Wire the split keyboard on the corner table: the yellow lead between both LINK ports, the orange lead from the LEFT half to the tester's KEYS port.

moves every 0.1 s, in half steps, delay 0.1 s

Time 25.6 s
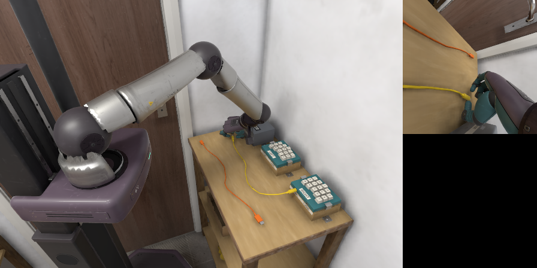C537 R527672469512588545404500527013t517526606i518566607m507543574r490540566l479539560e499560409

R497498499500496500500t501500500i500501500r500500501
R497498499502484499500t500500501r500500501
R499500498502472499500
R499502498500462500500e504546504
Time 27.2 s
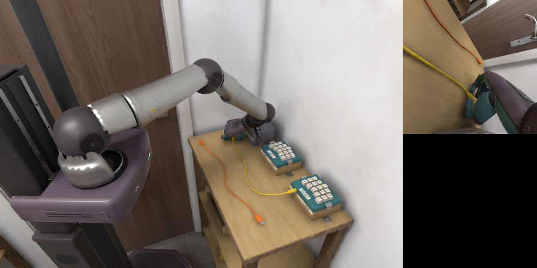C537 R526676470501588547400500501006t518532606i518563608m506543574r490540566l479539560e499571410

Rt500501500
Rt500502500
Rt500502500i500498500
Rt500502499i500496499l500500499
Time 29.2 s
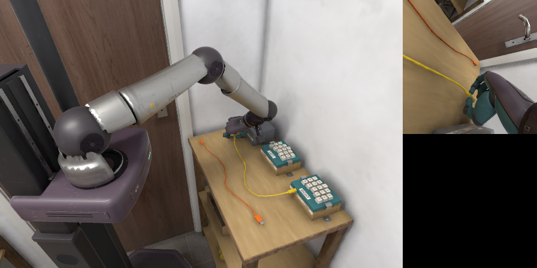C537 R528670464504588547400500510001t518535606i519558607m506545564r490543557l478541552e500563408

R518476424496548502500t501506498i501494498m500500499
R517482427496548502500
R518484430496546502500t501507497i501493497
R518488433496546502500t500508496i501493496e511456452
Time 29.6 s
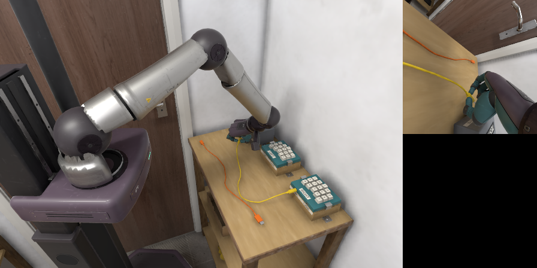C537 R532666452516589542407499537001t518535606i519557608m506545563r490543556l478542551e502550401

R518490433496548502500i501492496
R518492433496548502500i501493496
R518494433498548501500t501505498i501495498
R520494434498546501500
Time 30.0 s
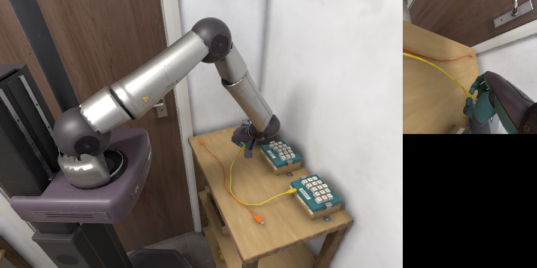C537 R536664440526590534422499562001t518535606i518557608m506545563r490543556l478542551e503542392

R519496432498546501500
R521498431496546502500t500505498m500500501
R523500430496548502500t500504498i500496497l501500501
R528502432496546502500r500499501
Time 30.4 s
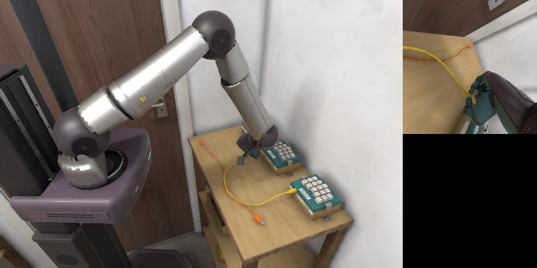C537 R540664428533591524442500582001t518535606i519557608m506545563r490543556l478542551e504537385

R532504435498542501500m500500501
R533504445498536501500i501496498l500499501
R534504460498528501500
R529504478498518501500
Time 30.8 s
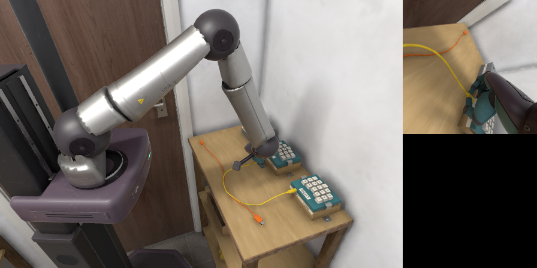C537 R546665417537592514464500593001t518535606i518557608m506545564r490542557l478541552e506536378

R525504492
Rl500500499
R506500499
hold
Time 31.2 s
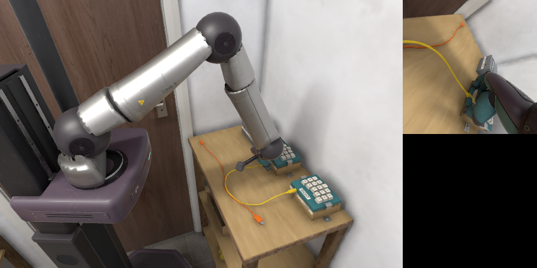C537 R551666415537592512469500595001t518535606i519557608m506545564r490542557l478541552e507537377

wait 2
R500498500500496500500
R503498501500494500500
R505498502502494499500
R507498501
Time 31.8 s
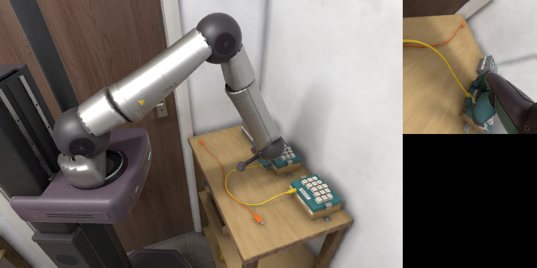C537 R551666415537592512468501595001t518535606i519557608m506545564r490542557l478541552e507537378

R507498501
R507498501
R507498501
R507498501
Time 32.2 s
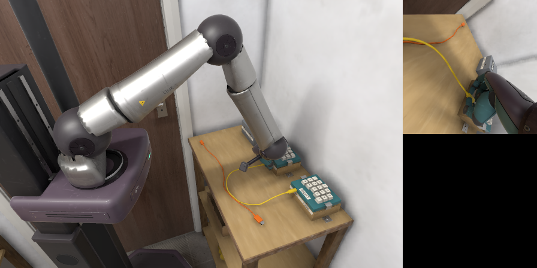C537 R552666416537592513466500594001t518535606i519557608m506545564r490542557l478541552e507538378

hold
Rt500505498i501495497m500500499r500501499l501501500
Rt500506498i501494497
Rt500507497i501493496
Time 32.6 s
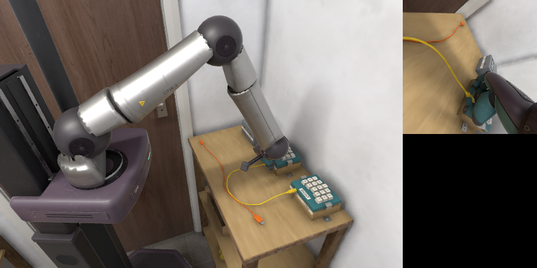C537 R553666416537592513466500594001t519535606i519557608m506545564r490542557l478541552e507539378

Rt499508496i501492495
Rt500512494i502489493
R502496499498494501500t501518489i504483489
R504496500496490502500t502521487i505481487
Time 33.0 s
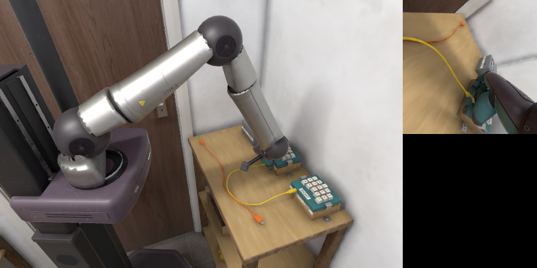C537 R553666416537592513466500594001t519535606i518557608m506545563r490543557l479542551e507539378

R509496500494486501500
R512498501495486498500
R516498501502486499500t500521486
R514498502504486500500l500500499
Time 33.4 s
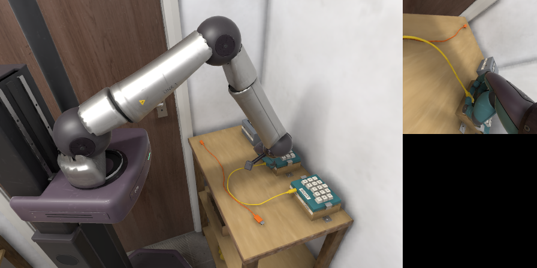C537 R554666417536592513460502591000t520535607i518557607m506545563r490543557l479542551e507539380

R514496502494488496500
R517496503481490494500
R518496504491494496500
R517494503509498500500
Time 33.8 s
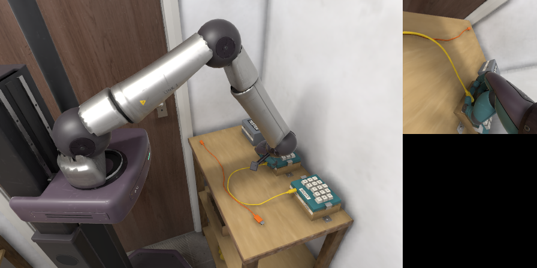C537 R555666417535593513453505588000t522536607i519557607m506545563r490543556l478542551e507541383

R518494500513504503500
R516494501504510500500
hold
R509494500496506497500
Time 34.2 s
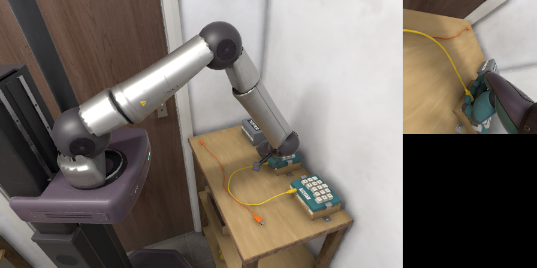C537 R556666417535593516453502588000t523537606i519557607m506545563r490543556l478542551e508542382

Rt496519487i504480486
hold
hold
R501496497
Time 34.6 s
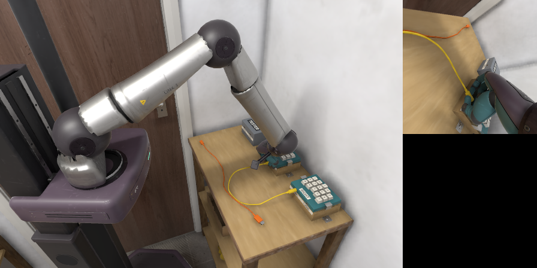C537 R556666417535593514455504589000t523537606i519557607m506545563r490543556l478542551e507541382

R492498497500500500500t497515491i503484491
Rt499505497i501494497
R492498497t501499500i500501500
Rt501497500i500503499
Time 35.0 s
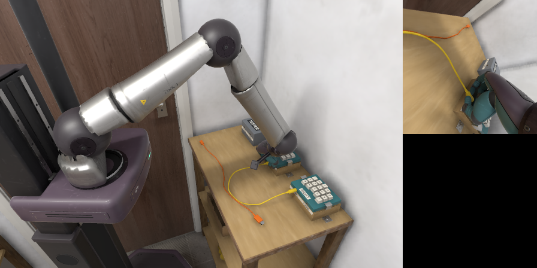C537 R556666417535593513455504589000t522536607i518557608m506545563r490543556l478542551e507541382

Rt501495500i500505499
Rt498492501i499508500m500499505r500499502l500498504
Rt496493501m500500506r500498506l500499503
Rt496497500i499503501m500500506r500499505l501498506
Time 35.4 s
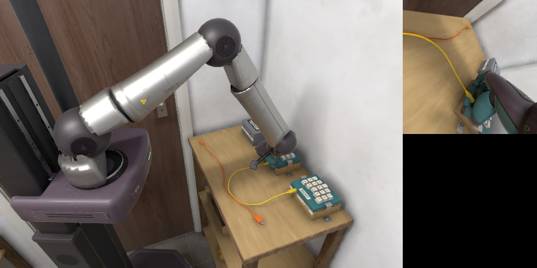C537 R556666417535593513455504589008t522531607i519562607m506544564r490543557l478541551e507541382

Rt497500499m500500506l501499503
Rm500499505r500500502l500500502
Rr500500502l500500502
hold
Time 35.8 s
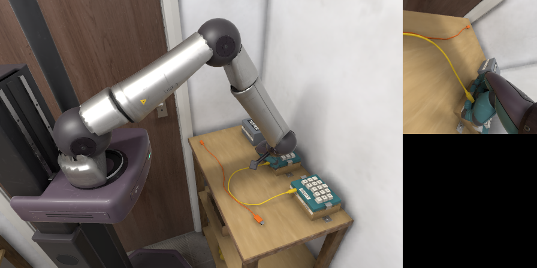C537 R556666417535593513455504589012t518528607i518566608m506544573r490542562l479539556e507541382

Rr500500502
Rl500500502
R496494497
R490480489501504497500r500499501
R483464480501512497500t499497500i499503500
R476458465499524494500r500499501l501500500
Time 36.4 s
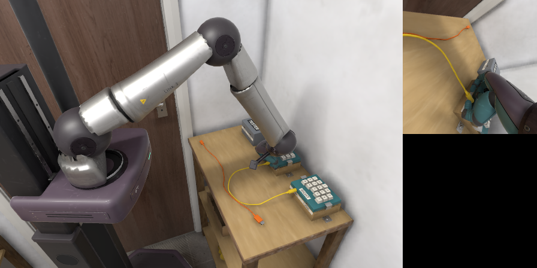C537 R555665417536593513456504590011t518528606i518566608m506543574r490541565l478539559e507540382

R472460454499536494500
R471470447498542492500
R472478445498544492500
R475484446498544492500
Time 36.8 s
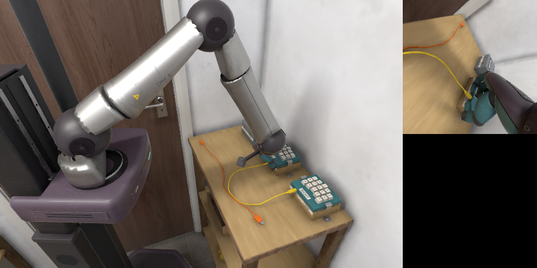C537 R551658410541591506473506596016t517525606i517568608m506543574r490540566l479539560e503529377

R475488446498546492500
R477492446497546490500
R476496447497546490500
R478498448497544490500
